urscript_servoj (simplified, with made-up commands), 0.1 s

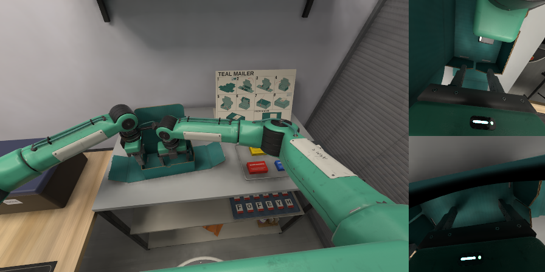R joints 71 5 -90 77 72 -84 68, 575 80 15, 1 0 -100, 10 -100 0, 100. L joints 65 43 -72 103 73 -94 -28, 565 211 79, 0 0 -100, -99 -10 0, 50. Torso joints 633. Base. Head -6 46. Camera 129 -8 626, 69 -7 -72, -10 -100 0
right: servoj([1.2464, 0.0927, -1.5732, 1.3525, 1.2570, -1.4668, 1.1808])
right: rq_move(22)
left: servoj([1.1260, 0.7545, -1.2596, 1.8035, 1.2660, -1.6380, -0.4814])
left: rq_move(138)
set_torso([0.633])
set_base([0.000, 0.000, 0.0000])
set_head([-0.0998, 0.7993])

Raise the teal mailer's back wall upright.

right: servoj([1.2775, 0.1111, -1.5550, 1.3949, 1.2918, -1.4842, 1.1952])
right: rq_move(76)
left: servoj([1.1183, 0.7536, -1.2651, 1.7983, 1.2549, -1.6263, -0.4830])
left: rq_move(140)
set_head([-0.0976, 0.7990])
